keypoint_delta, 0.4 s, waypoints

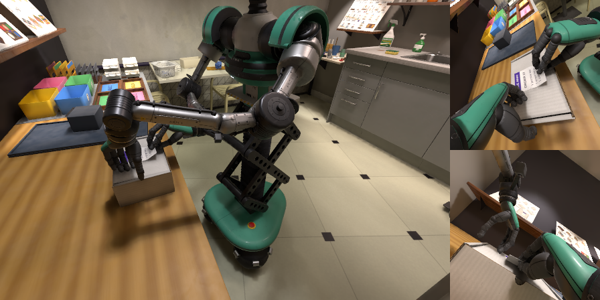R -227 367 555, -73 51 -46, -45 -86 -24, 0, tips 16 40 124, 22 50 126, 4 51 125, -12 46 121, -28 49 110. L -246 372 444, 8 99 -10, 67 -13 -73, 58, tips 15 -10 124, 21 -83 125, 4 -83 125, -12 -84 121, -27 -86 109. Base. Camera 1291, 0 57 82, 100 0 0

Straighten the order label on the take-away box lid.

R498501500503505501498497499t502517493i499490496m501496498r500499499l500500500 L500500500505498496499501502t500500500i500501500m500497500r500500500l500500500
